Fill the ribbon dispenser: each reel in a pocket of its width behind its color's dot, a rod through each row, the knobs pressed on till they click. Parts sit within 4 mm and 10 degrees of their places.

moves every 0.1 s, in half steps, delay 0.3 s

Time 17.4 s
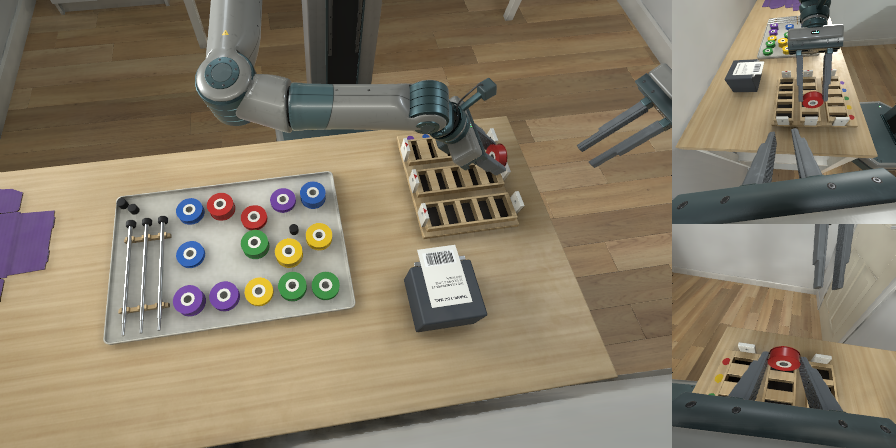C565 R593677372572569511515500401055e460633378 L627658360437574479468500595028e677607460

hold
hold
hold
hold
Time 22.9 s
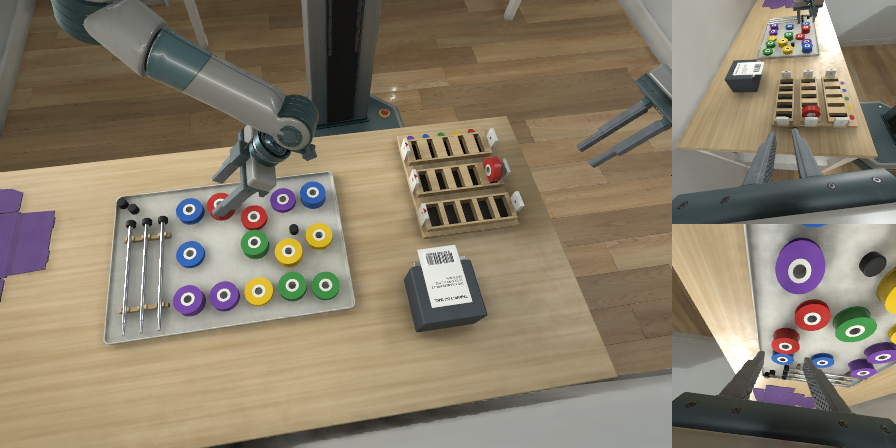C565 R445683351435575491514500401068e417597387 L627658360437574479468500595028e677607460

hold
hold
hold
R499506503
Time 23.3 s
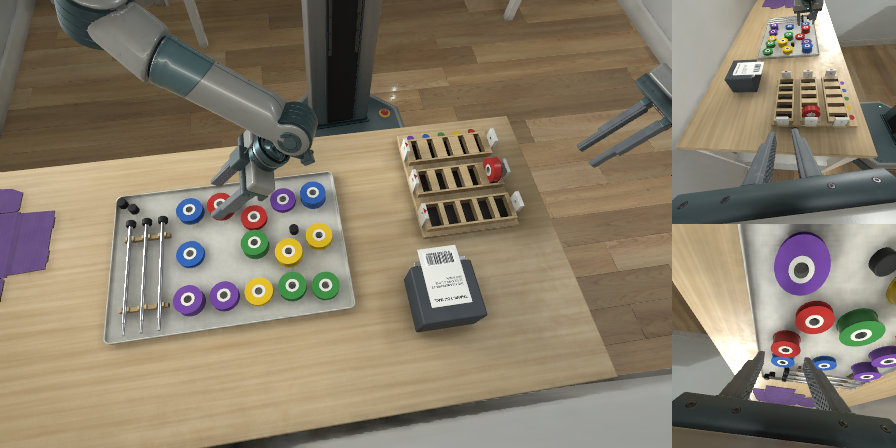C565 R444685351434574491514500401068e417599387 L627658360437574479469500595028e677607460

R501516502
R500530500
R500542500
R498542501
R499534503
R499520503
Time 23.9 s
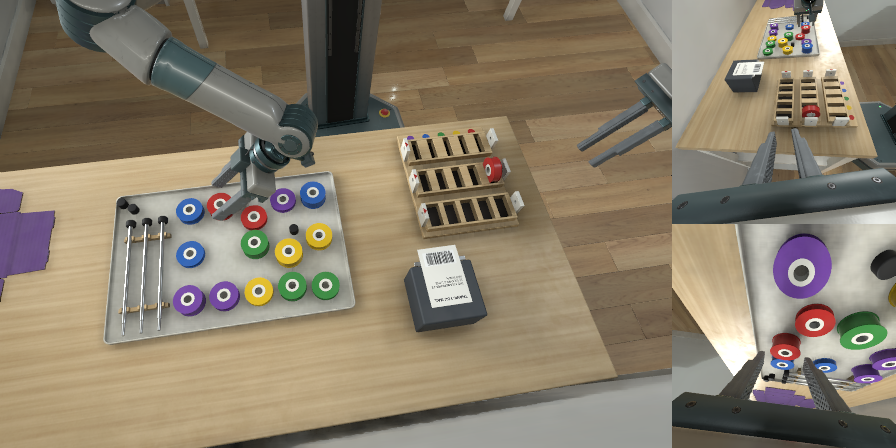C565 R444687351434574491514500401068e418601386 L627658360437574479468500595028e677607460

hold
hold
hold
R498498501500500500460
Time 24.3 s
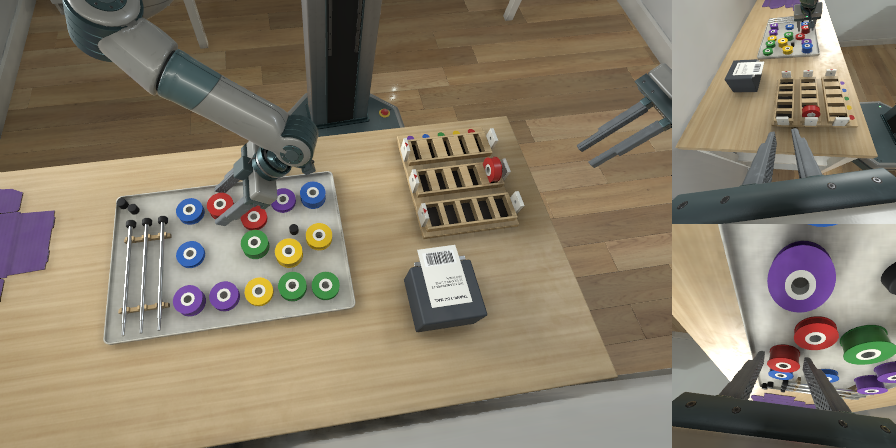C565 R444694351434574491514500401068e419604386 L627658360437574479469500595028e677607460

R499498503500500500460
R499498503500500500460
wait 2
R498500501500500500490
R498500501500500500490
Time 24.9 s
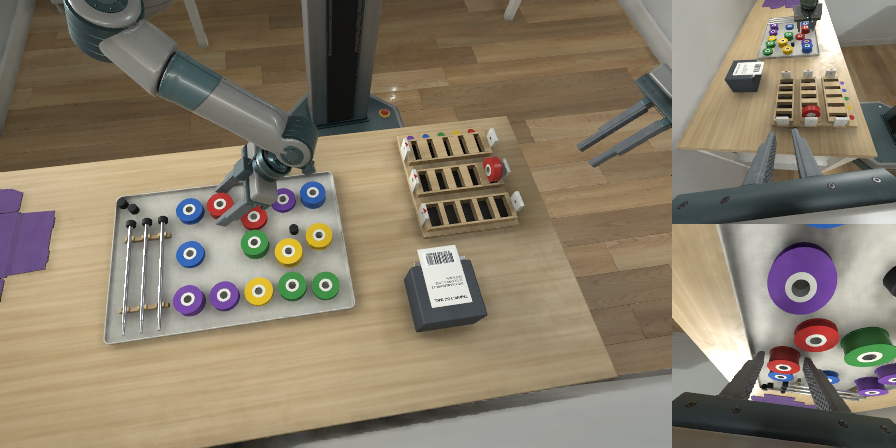C565 R444694351434574491514500401055e419604386 L627658360437574479468500595028e677607460

R498498501500500500490
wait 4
R499488503
R501474502
R505448502499500498500
R516426503500500494500
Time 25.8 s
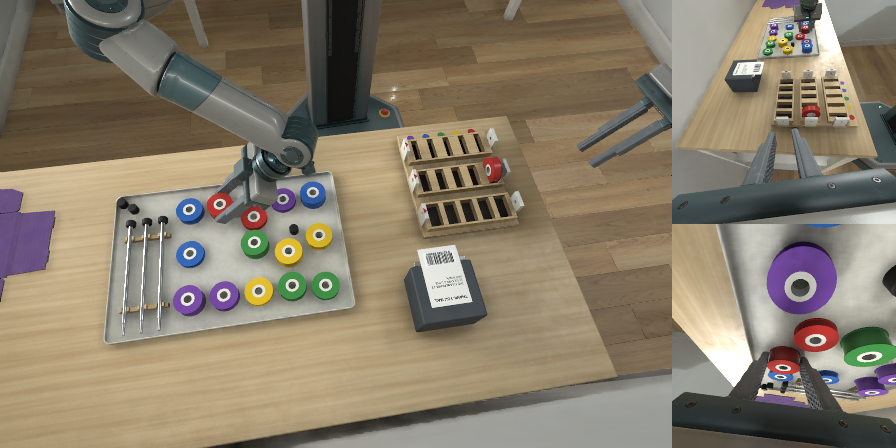C565 R444694351434574491514500401055e419604386 L627658360437574479469500595028e677607460

R543414502502500487500
R577410501503500478500e513444502
R611418502505500466500
R640428500507500459500
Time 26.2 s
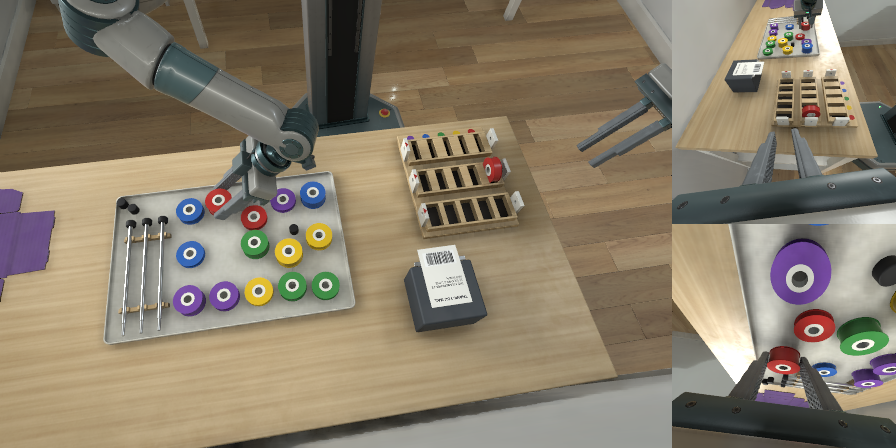C565 R446686351435575490514500401055e417599387 L627658360437574479469500595028e677607460

R659444500507500453500
R670462500508500449500
R676476502507500447500
R681488503506500445500e552512478
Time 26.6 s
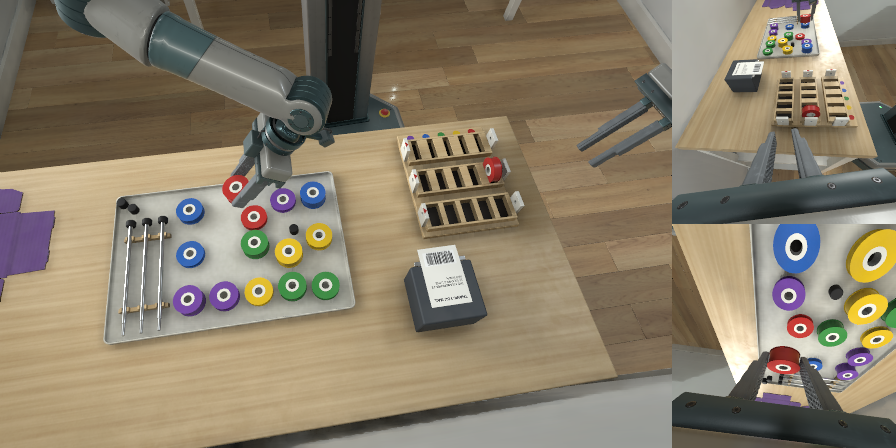C565 R463674351449586493514500401055e422592386 L627658360437574479469500595028e677608460

R685492501506500445500e555520476
R685494501508500444500e555528476
R687496501508500444500e556536478
R684498499507500442500e554544479
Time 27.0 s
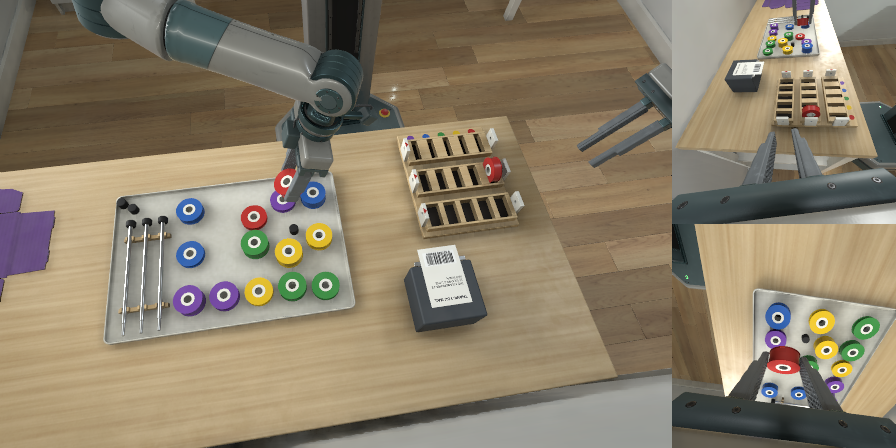C565 R491670351475597496514500401055e430593383 L627658360437574479469500595028e677607460

R684500499506500443500e555550481
R685500501506500443500e559554481
R685500501506500443500
R684500499506500443500
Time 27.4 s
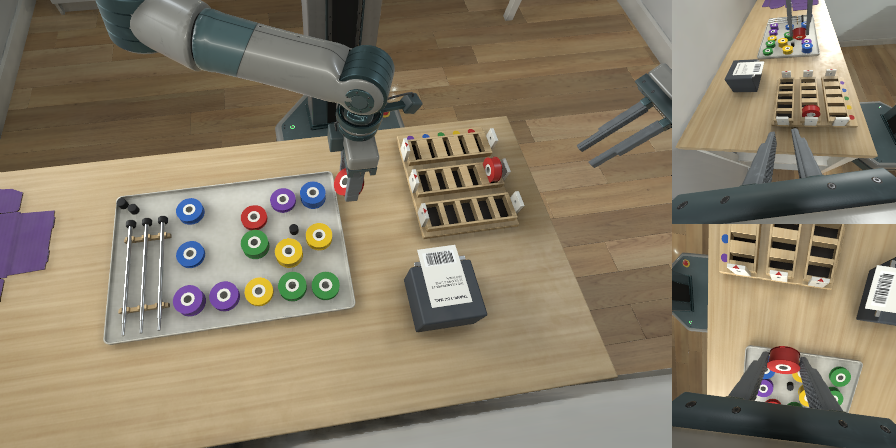C565 R521669351504600501514501401055e439598379 L627658360437574479468500595028e677607460

R684502499507502442500
R684504499507502442500
R682506498506502445500
R678510499506502445500
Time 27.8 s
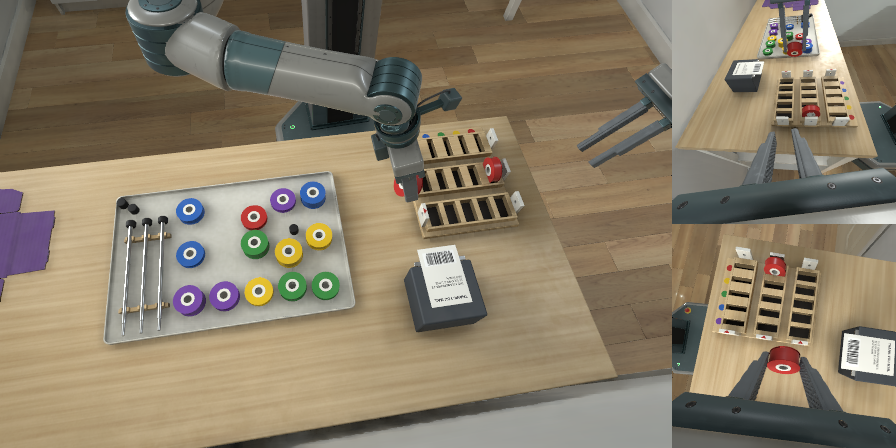C565 R550669351533594505515500401055e449607377 L627658360437574479468500595028e677608460

R667520499505502447500
R648532499505502454500
R612546499503502465500
R577556501500502477500
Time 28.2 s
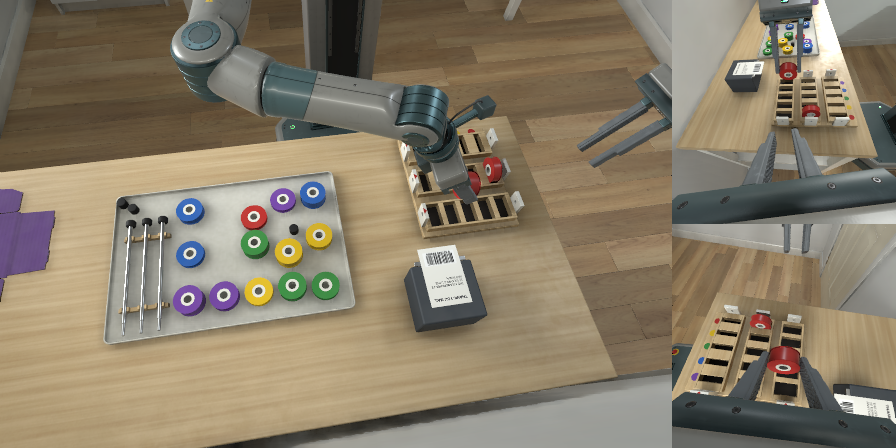C565 R575670351556583509515501401055e458617376 L627658360437574479468500595028e677608460

R543554502
R520544504499500492500
R507526502
hold
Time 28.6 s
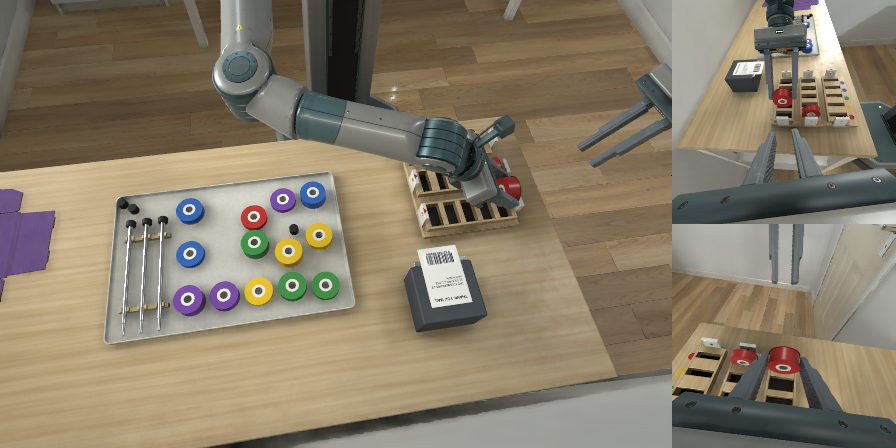C565 R597677351572569511514500401055e470633379 L627658360437574479468500595028e677608460

R499504503500500500500
hold
hold
hold
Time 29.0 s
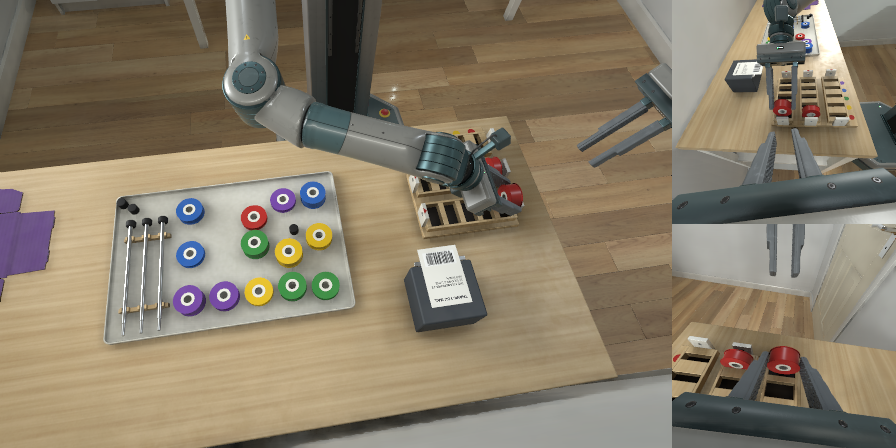C565 R599681351574567511514500401055e471636379 L627658360437574479469500595028e677608460

hold
R498500501
R498502501
R498508501
R498510501
R496512501
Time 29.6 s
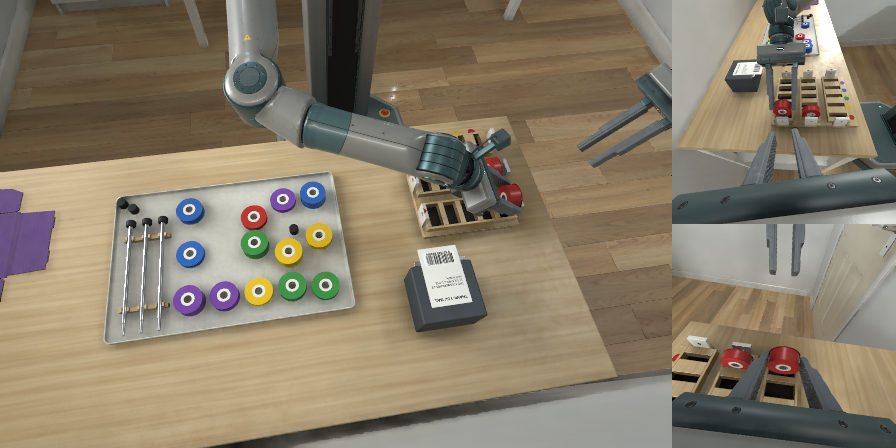C565 R599682351573567511514500401055e471636379 L627658360437574479468500595028e677608460

R496512501
R497514503
R499514503
R499514503
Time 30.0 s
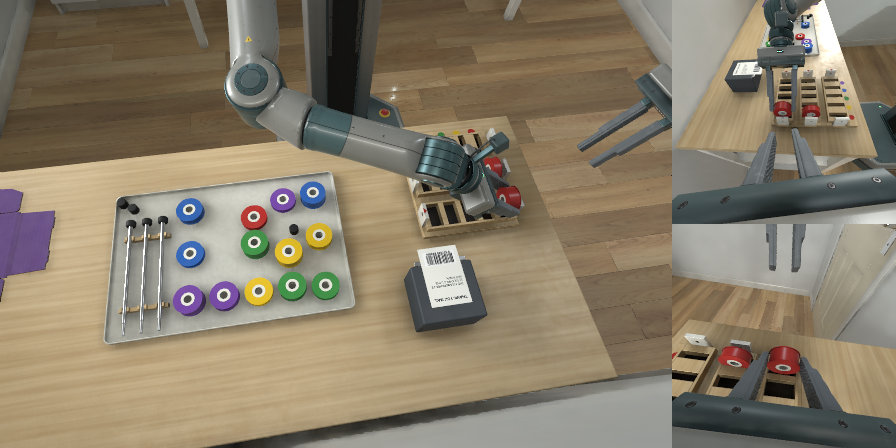C565 R599684350573567511514500401055e471637380 L627658360437574479469500595028e677608460

R498512501
R498508501
R499504503500500500514
R499500503500500500511
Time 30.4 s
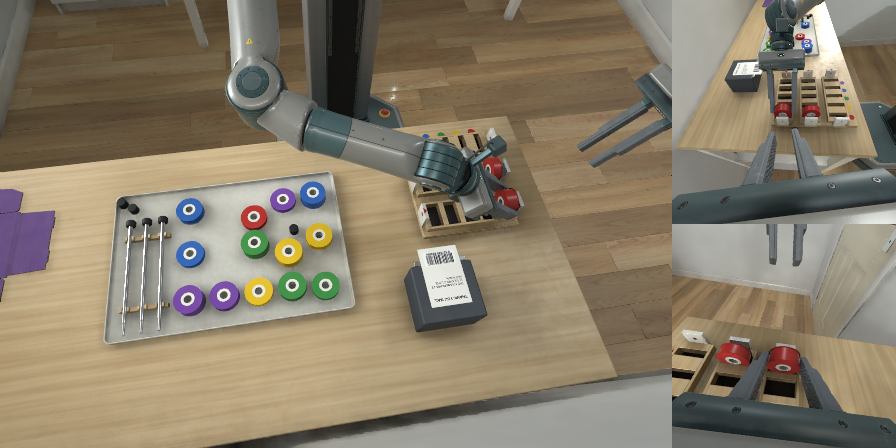C565 R599687350573567511514500401055e472639380 L627658360437574479469500595028e677608460

hold
hold
hold
hold
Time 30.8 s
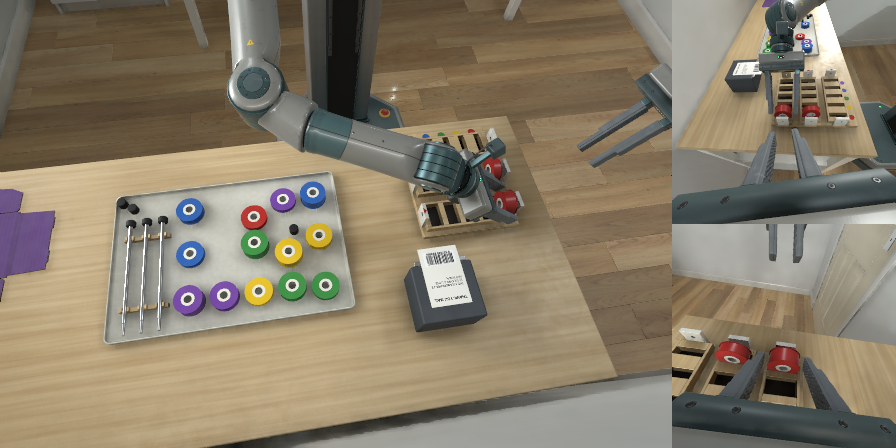C565 R599687350573567511514500401069e472639380 L627658360437574479469500595028e677608460

hold
hold
hold
hold
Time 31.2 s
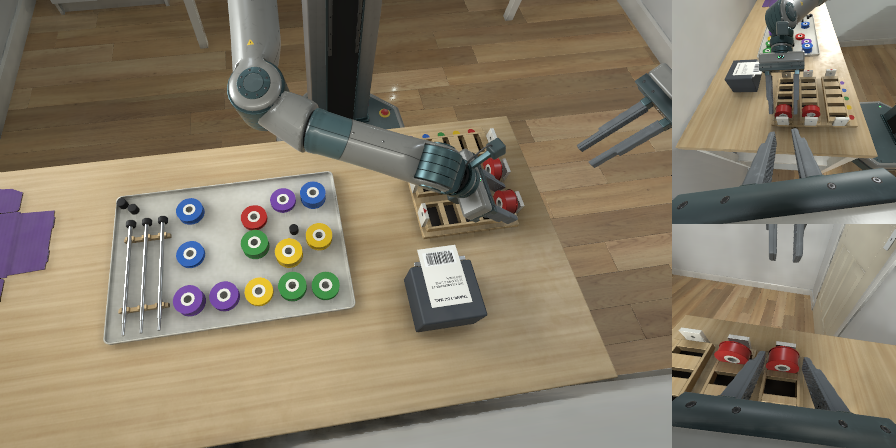C565 R599688350573567511514500401066e472639380 L627658360437574479468500595028e677608460

R497486503
R494474502
R488452502499500503500
R475436502496498506503e489450487
R448430501490494514500e473426482
R414438502485488524500e458420483
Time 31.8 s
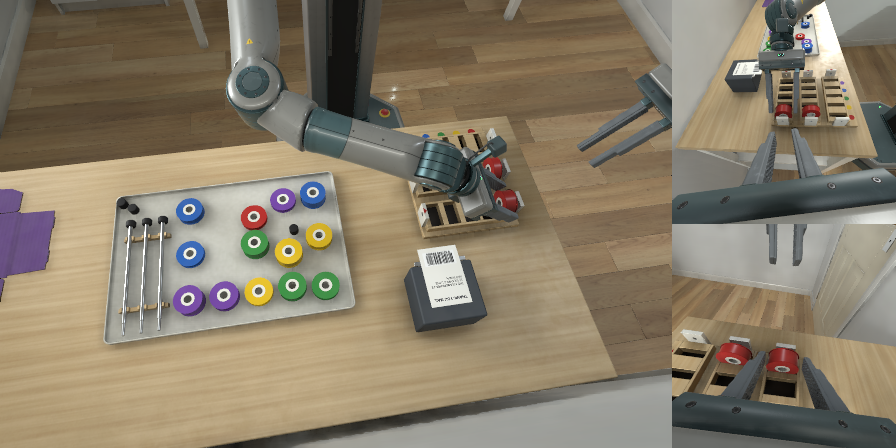C565 R598685350573567511514500401066e471637380 L627658360437574479469500595028e677608460

R377456500480484534500e442412484
R351472499477480542500e433412490
R334484498472478548500e432418494
R325490497472478552500
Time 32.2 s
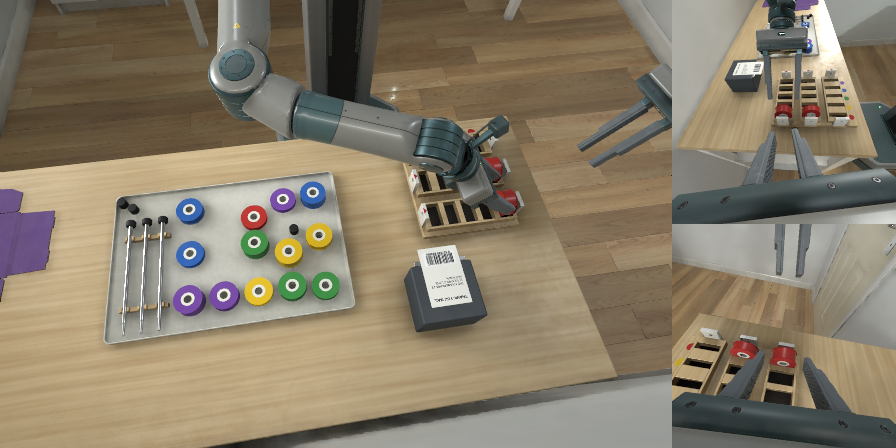C565 R588675350565575509519495402069e464625377 L627658360437574479469500595028e677608460

R322492499472478552500
R321494497472478552500
R320496495472478552500
R320496495472476554500e441430514
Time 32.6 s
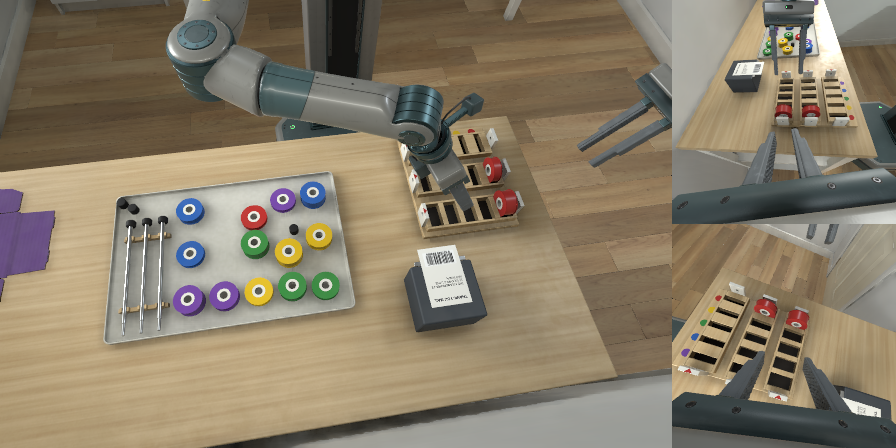C565 R562673350543590502533486406069e452612377 L627658360437574479469500595028e677607460

R320498495472478554500
R320498495472478554500
R322500494472478552500
R322502492470476553500
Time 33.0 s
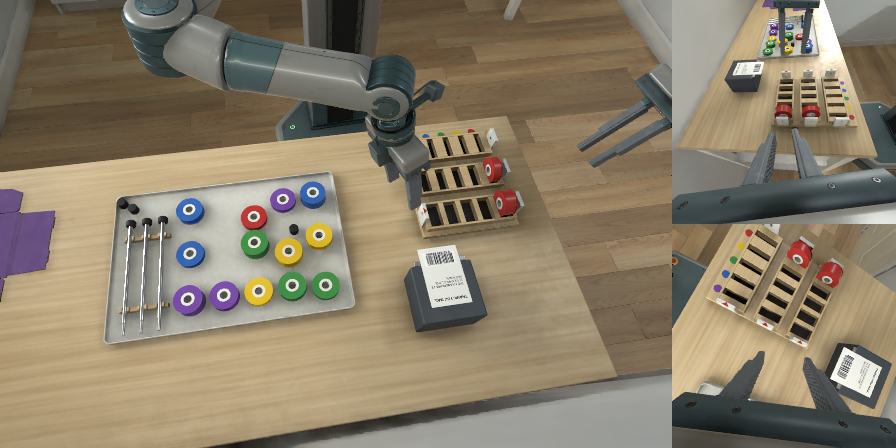C565 R534673348517598490548483414069e440602379 L627658360437574479469500595028e677608460

R322504492470478553500
R324506494472478552500e441472525
R326508493472478552500
R329514494472478552500
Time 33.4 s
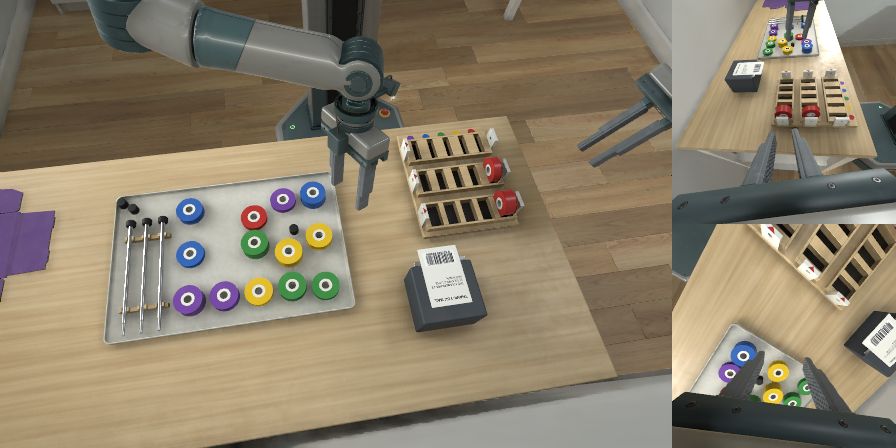C565 R510673347496597476561484422069e432596382 L627658360437574479469500595028e677608460

R337522495473480550500
R350532495476482547500
R380542495479486537500
R410548497485488529500
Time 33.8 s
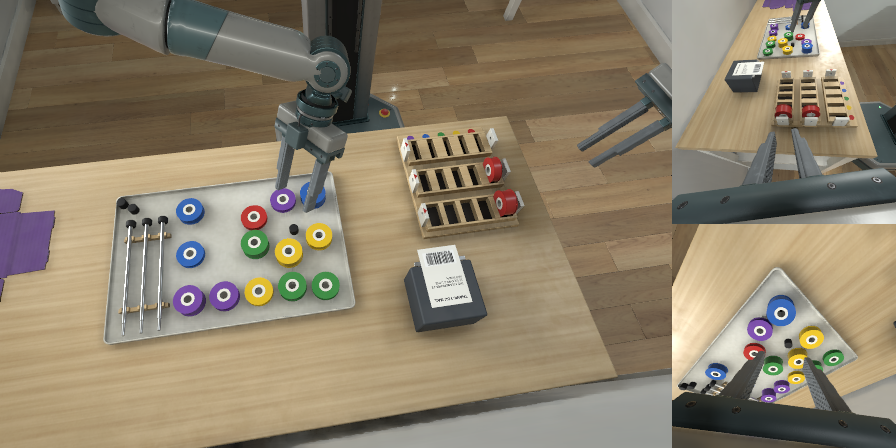C565 R480676345472586457574492434069e418593387 L627658360437574479469500595028e677607460

R447544499
R471534502
R490520501
hold
